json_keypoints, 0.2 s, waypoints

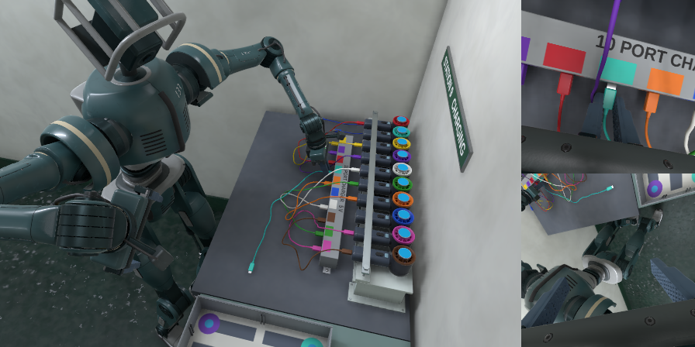R 355 -313 469, -28 52 -81, 14 -81 -57, 110. L 421 430 43, 33 10 -94, 30 -95 0, 14. Base. Camera 753 -563 1012, -38 61 -69, 85 52 -1
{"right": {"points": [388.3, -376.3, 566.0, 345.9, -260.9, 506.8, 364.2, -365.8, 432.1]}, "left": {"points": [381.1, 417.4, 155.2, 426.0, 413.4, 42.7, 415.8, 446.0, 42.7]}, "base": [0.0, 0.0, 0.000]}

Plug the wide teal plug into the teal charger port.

{"right": {"points": [388.8, -376.0, 566.0, 346.4, -260.6, 506.7, 364.6, -365.5, 432.1]}, "left": {"points": [388.9, 419.8, 153.8, 432.6, 422.9, 41.6, 426.5, 442.3, 41.7]}}
